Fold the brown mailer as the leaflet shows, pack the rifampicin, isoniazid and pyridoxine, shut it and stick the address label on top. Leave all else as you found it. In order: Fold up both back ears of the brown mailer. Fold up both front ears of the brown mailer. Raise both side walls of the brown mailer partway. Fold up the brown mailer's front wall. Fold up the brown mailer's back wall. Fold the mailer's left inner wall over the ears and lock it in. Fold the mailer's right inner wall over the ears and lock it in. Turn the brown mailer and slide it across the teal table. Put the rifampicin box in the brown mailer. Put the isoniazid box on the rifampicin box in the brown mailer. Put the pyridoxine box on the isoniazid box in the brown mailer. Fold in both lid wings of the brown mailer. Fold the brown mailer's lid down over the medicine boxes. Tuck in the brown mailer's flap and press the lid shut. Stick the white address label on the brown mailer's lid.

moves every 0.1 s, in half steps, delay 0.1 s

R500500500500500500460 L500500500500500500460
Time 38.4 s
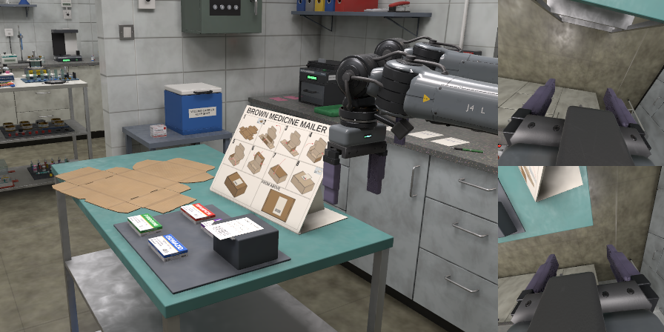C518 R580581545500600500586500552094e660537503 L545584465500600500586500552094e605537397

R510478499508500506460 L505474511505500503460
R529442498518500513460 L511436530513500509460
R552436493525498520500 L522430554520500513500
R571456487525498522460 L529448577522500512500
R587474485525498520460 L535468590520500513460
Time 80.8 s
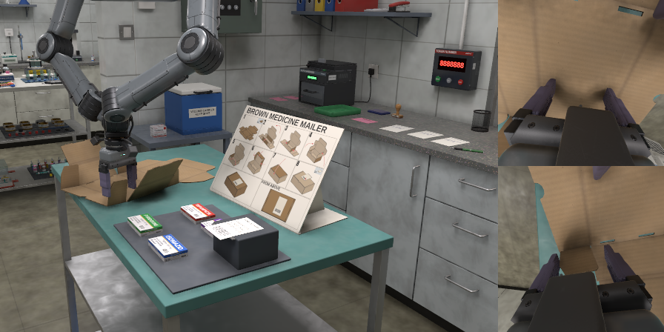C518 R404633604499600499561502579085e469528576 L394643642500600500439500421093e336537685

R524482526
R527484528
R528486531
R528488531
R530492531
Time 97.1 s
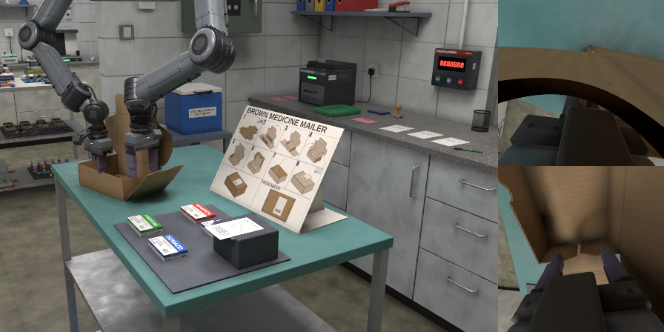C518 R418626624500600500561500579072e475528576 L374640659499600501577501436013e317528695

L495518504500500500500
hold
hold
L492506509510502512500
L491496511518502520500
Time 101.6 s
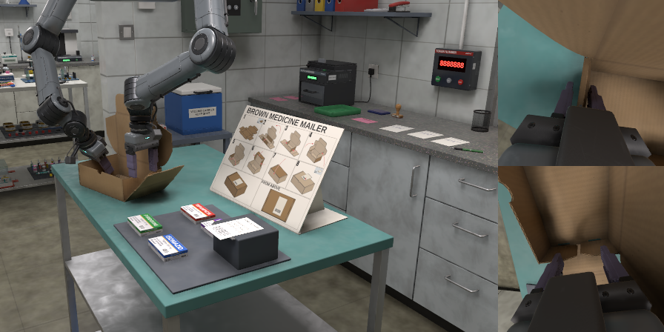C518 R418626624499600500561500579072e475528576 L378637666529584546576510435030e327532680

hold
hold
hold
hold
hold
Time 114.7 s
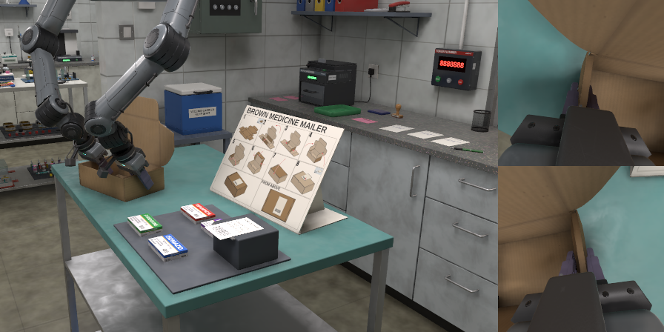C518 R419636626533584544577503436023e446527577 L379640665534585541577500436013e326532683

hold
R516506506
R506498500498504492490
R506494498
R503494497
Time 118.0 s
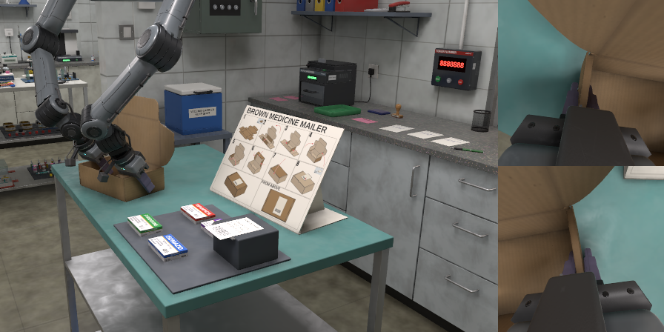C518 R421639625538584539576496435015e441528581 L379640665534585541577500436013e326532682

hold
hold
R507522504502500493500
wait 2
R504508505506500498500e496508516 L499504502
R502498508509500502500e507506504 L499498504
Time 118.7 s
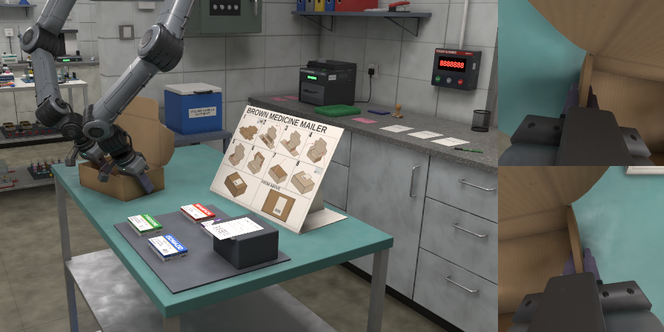C518 R421640625536585539576497435014e443528580 L379640665534585541577500436013e326532682

R510496520 L506498515
R518498534 L515500529
R532500551504500499500 L526502547
R539500563502498499500 L533502557502502499500e504508543
R546500570 L537502562502500499500e505508546
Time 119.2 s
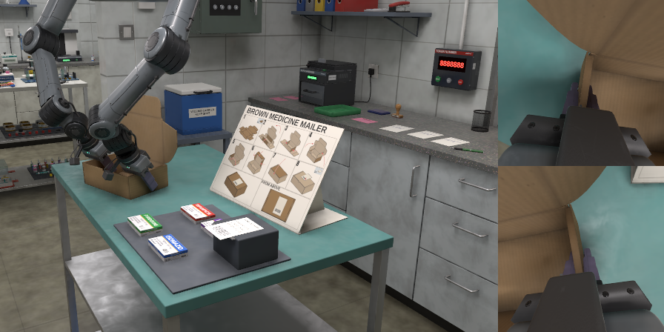C518 R425639633535583543577500436013e449530581 L383639672535583543577500437014e325533688

R544502573501498498500 L538502564501500498500e506506542
R541502569502498499500 L534504561501500498500
R543502569502498499500 L537504562500500500500
R546502570e530518525 L539504563502500499500
R544500573501498498500 L538502566501500498500
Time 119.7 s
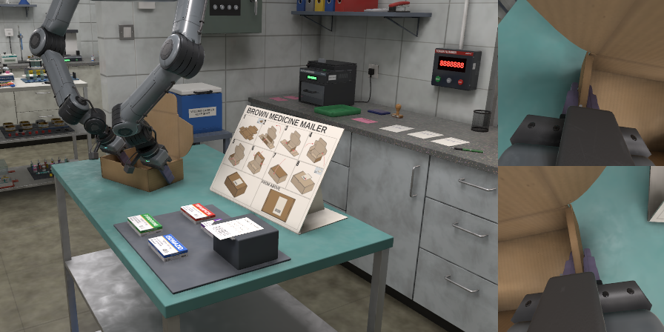C518 R436639651533584544579500439013e458534585 L393639689533584544579500439013e327534698

R544500571501498498500 L538502564501500498500
R542502567 L536504560502500499500
R535502554502500499500 L531504549e513504530
R526500540 L521502537
R514500521 L511502518
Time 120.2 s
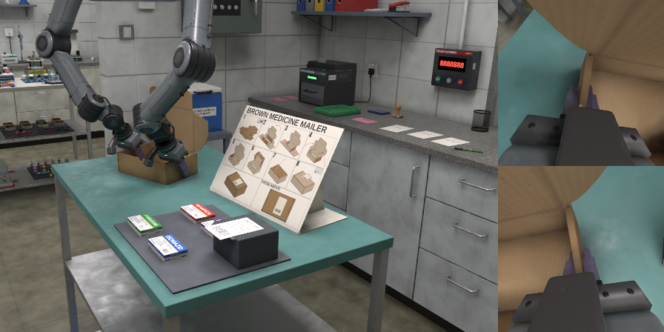C518 R446639668532583545581500441013e463537591 L402639705532583545581500441013e329535706

hold
R502502501
hold
hold
B500499494
B500499484
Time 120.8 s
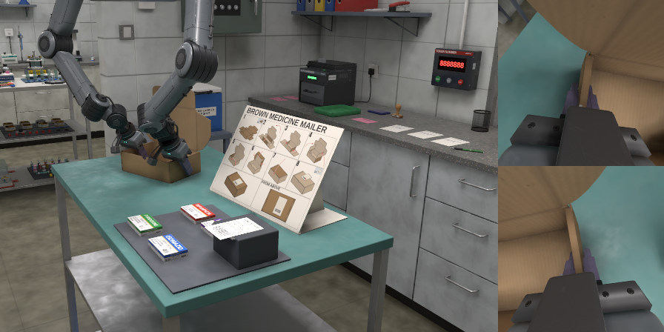C518 R447639669532584544580500441013e463537591 L403639706532584544581500441013e330535707

L501502498 B500499473
B500499463
B501499453
B501498444
B500498436
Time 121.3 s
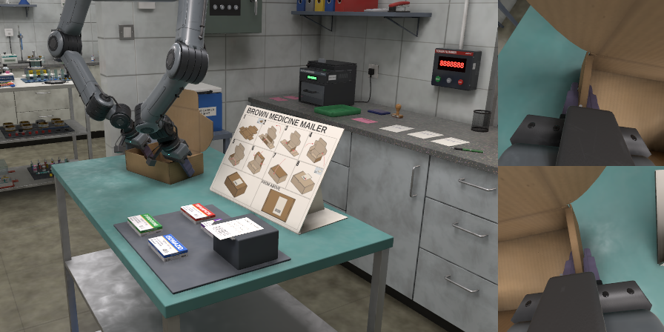C518 R450639663539583539570500429013e454537583 L412639706539583539571500429013e339535718

B500498430
B501497427
B501497424
B500497423
B500498423
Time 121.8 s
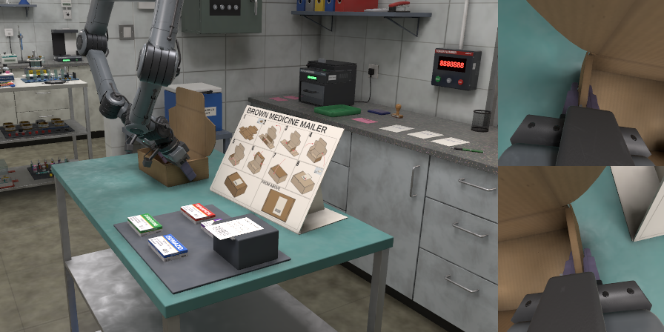C518 R452639652548583528550500413013e433537573 L427639704547583528550500414013e362535735

B501498426
B501498430
B500498436
B500498442
B500498450
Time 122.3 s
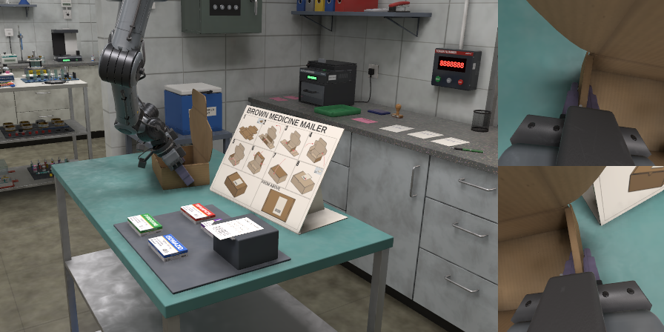C518 R451639639553584513523501403013e413537569 L441639696553584513523500403013e385535744

B501498460
B501499470
B500500481
B500500492
hold
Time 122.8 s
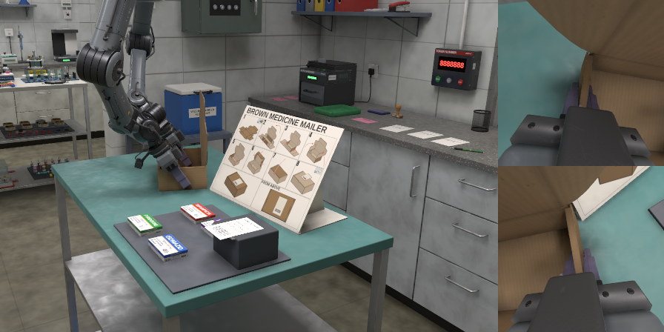C518 R450639635555583508513500401013e405537569 L446639692554583508514500401013e395535746

hold
hold
hold
R500500500500500500500 L500500500500500500500
hold
hold
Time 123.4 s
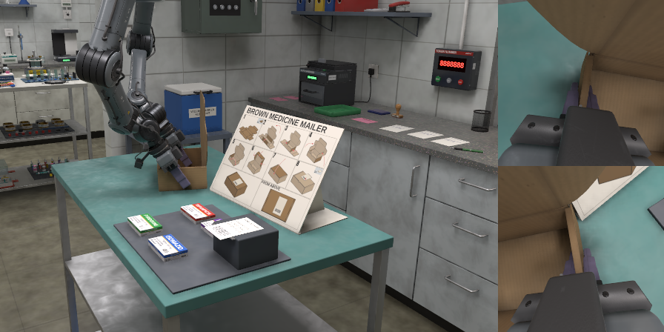C518 R450639635554584508514501401013e405537569 L446639692554584508514500401013e395535746

hold
R498500501500500500521 L500500500500500500521
hold
hold
hold
hold
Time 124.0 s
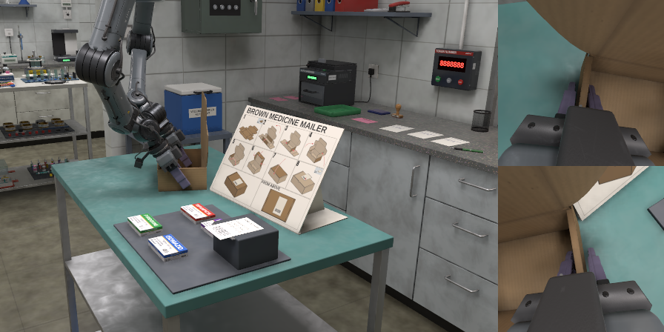C518 R450639635554584508514501401034e405537569 L446639692554584508514500401034e395535746

hold
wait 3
R500474500498500509500 L500474500500500506500
R500430500495500520500 L500430500497500520500
R503404495496500528500 L499404504496500530500
R501402489495500533500e507484452 L500400513495500533500e510460570
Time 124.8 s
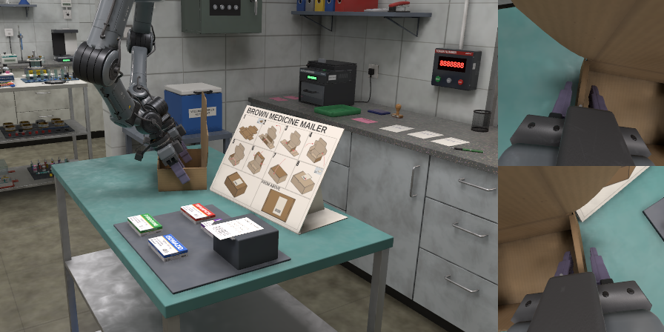C518 R450626635543590506514501401034e404535562 L446626693542590506514500401034e395530755

R500424477493490527500 L496420514497508524500
R500454473494476514500 L494452516498524513500
R498478463493468506500 L492476515499534504500
R497488461493464504540 L495484518499536498500
R498494457492464502540 L494488516498536499500
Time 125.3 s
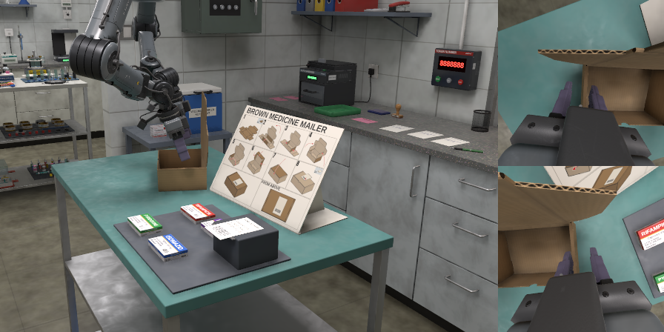C518 R449614628529596507532498405034e409529547 L444613697532595498495500400034e397519770

R499498454494464502540 L493488519498536501500
R499498454495464504540 L494488521499538498500
R499498452493464504540 L492490521499538498500
R497498453493464504538 L490492522498538499500
R497498453495464504500 L490490524498536499500
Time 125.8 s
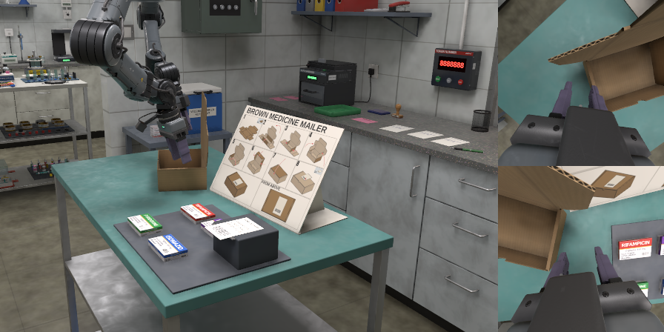C518 R449613615523597510562493422065e416519532 L442610702530594486461499408034e401508781

R499498452494464502500 L492490523498536499500
R499498454495464504500 L492492523498538501500
R502498456493464504500 L493492525500538500500
R507498454492464502500 L492490523499536498500
R510500457495464504500 L490490522498536499500
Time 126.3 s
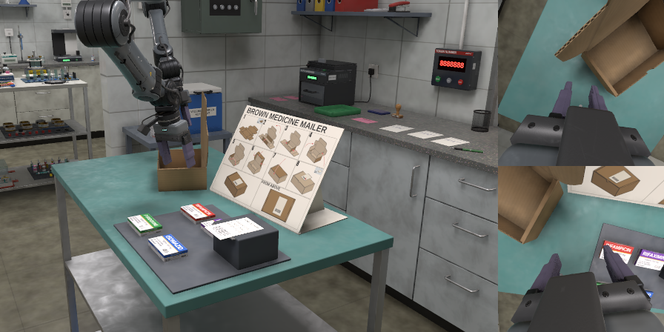C518 R449612601516598511587491452082e424508522 L440607709524594474428499430034e404497789

R515500458495464504500 L492490523498536499500
R519500459493464504500 L492490523499538498500
R522500460493464504500 L490490524500538500500
R524500462495464504500 L492490523500536500500
R526500461495462504500 L492492523498536499500
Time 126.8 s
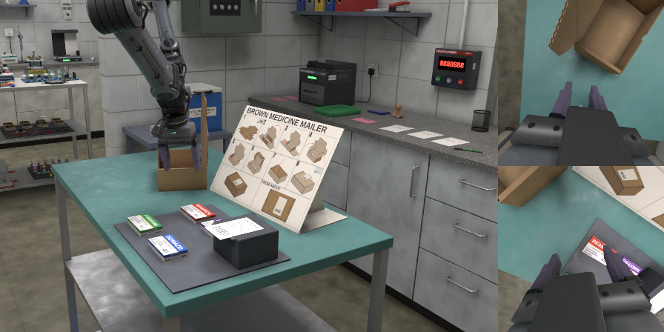C518 R454612591510599509598492482082e432501517 L438605715515593467410499457034e407488793

R528500461492464502500 L492492521498538499500
R527500463492464502500 L492490523499538498500
R525502464493464504500 L495492518500526500500
R523506466495464504500
R521514471495464504500 L498500501500502500500
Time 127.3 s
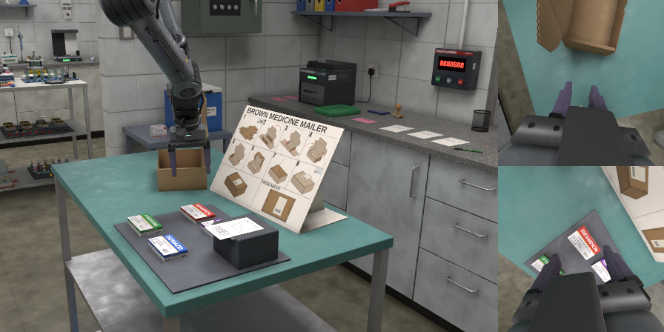C518 R461613581504600506598495517082e438497515 L436602720506593463401500485034e408483794

R513524482493464504500
R506536492492464502500
R501544498494464502500
R500534500494474502500
R501514502498488501500
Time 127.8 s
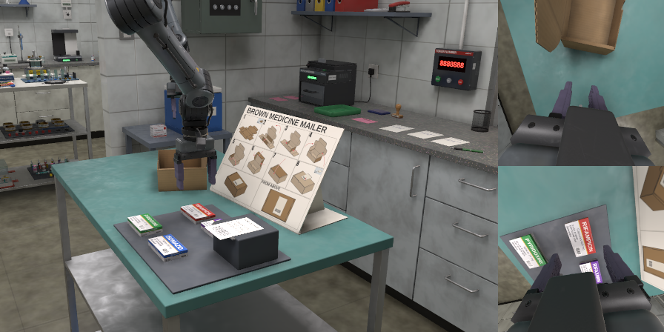C518 R463621577500600501587499549082e440504519 L435602720506593463401500485034e408483794

R500502500500498500500
hold
R500500500500500500496
R501514502
R502538501
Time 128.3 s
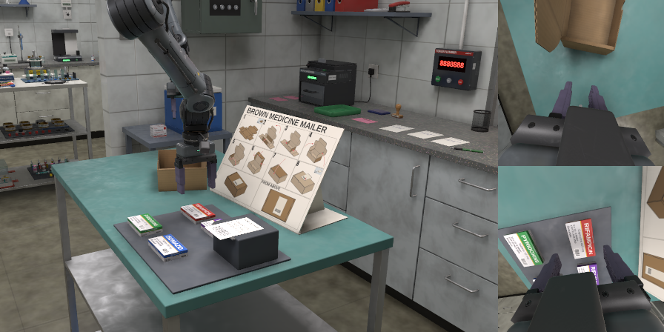C518 R463623577500600500585500552082e440505520 L435602720506593463401500485034e408483794

R503554503
R501558502
R500558500500500500496
R500558500
R500542500500500500497
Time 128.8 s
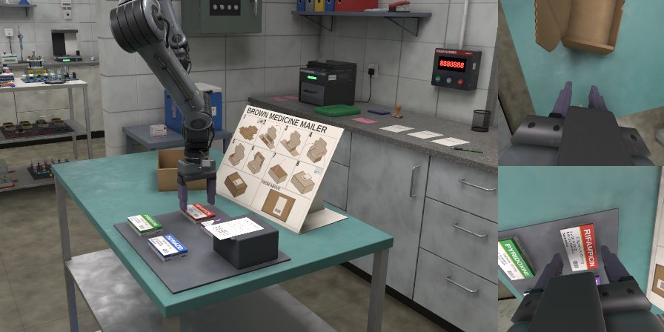C518 R464639577500600500585500552074e439515527 L435602720506593463401500485034e408483794

hold
R501502498
R502500499499502498496
hold
R498500501500500500496
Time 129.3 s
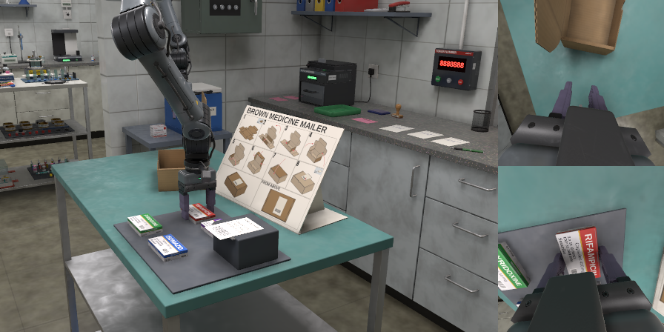C518 R464641577500600500586500551067e439516528 L435602720506593463401500485034e408483794

hold
R500500500500500500496
hold
R500500500500500500496
hold
hold
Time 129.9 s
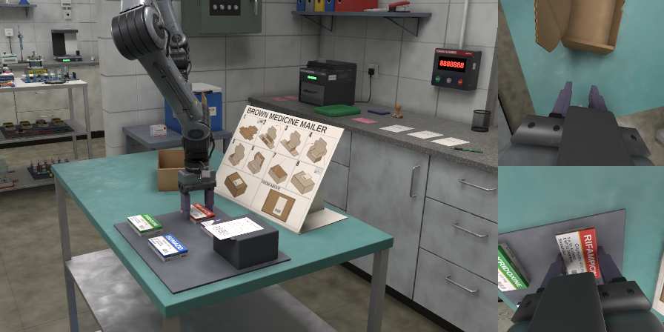C518 R464641577500600500586500551058e439516528 L435602720506593463401500485034e408483794

R500498500500500500506
hold
hold
R500494500
R500458500500504500500
R500418500500508500500
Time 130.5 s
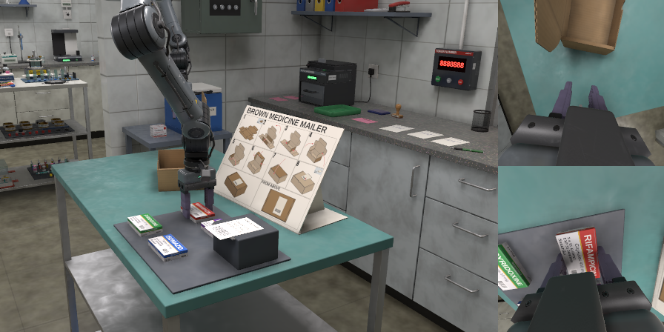C518 R464635577501600500587500550058e439514526 L435602720506593463401500485034e408483794

R496400501501510502500
R493402510501510502500
R475422535500510500500e505472482
R457446559500512500500
R445470575500512500500
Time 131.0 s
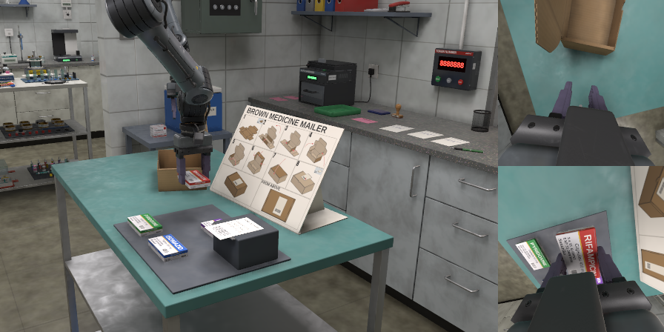C518 R459615584500600500591500541058e439504519 L435602720506593463401500485034e408483794

R443486583500510500500 L501500502
R451494589500510500500
R463496594501510502500
R477496599500510500500
R487498600500510500500
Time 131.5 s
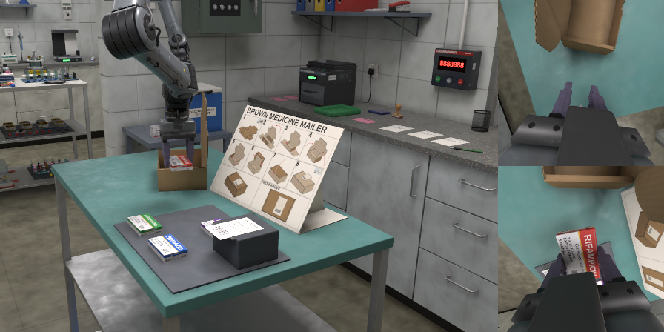C518 R447612612500600500595500532058e433520531 L436602720506593463401500485034e408483794

R490500601500510500500
R490500601500510500500
R490500601500510500500
R492500600500510500500
R492500600500508500500
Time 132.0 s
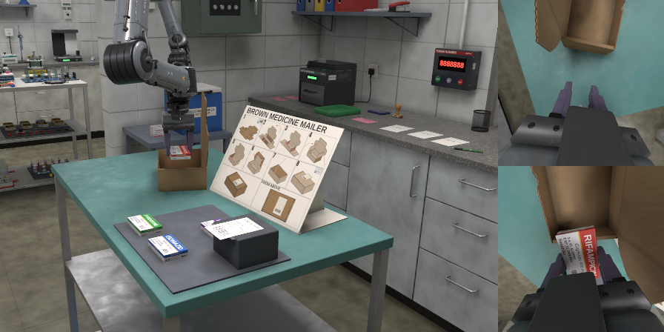C518 R444612640500600500597500522058e428536554 L435602720506593463401500485034e408483794

R492500600500510500500
R491508598502510499500
R492522592502510499500
R496552564
R496582537
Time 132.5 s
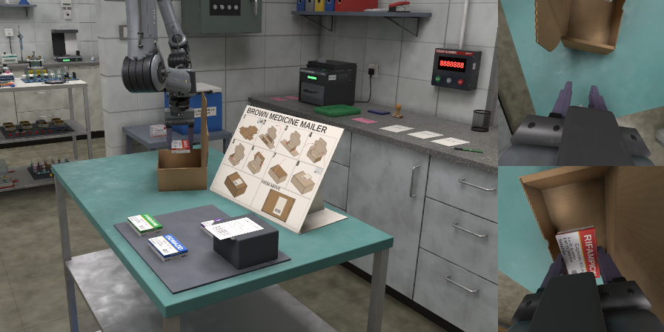C518 R442618661500600500599500515058e435543576 L435602721506593463401500485034e408483794

R499598511
R500594500
R501568498
R501538498500502500500
R499526498
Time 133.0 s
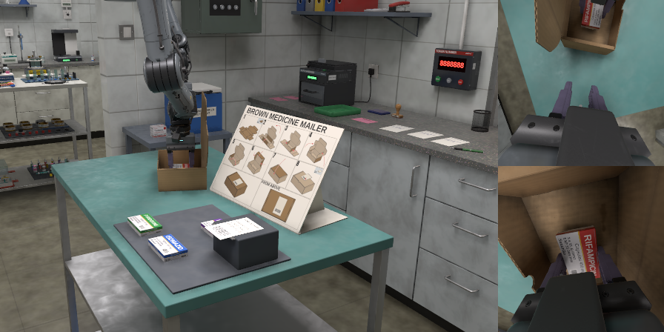C518 R442639663500600500599500515058e443543583 L435602720506593463401500485034e408483794

R499522498
R500512500
hold
hold
R500500500
R500500500500500500520
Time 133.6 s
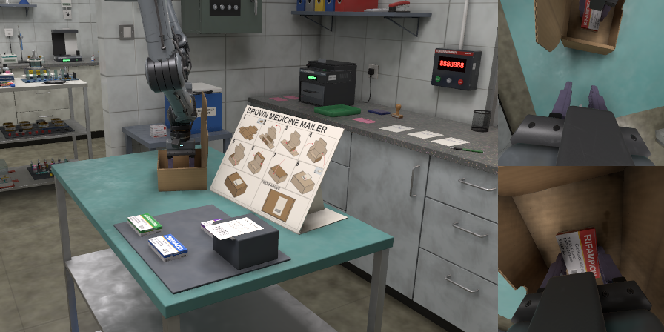C518 R442642663500600500599500514058e444543585 L435602720506593463401500485034e408483794

R500500500
hold
hold
hold
hold
hold
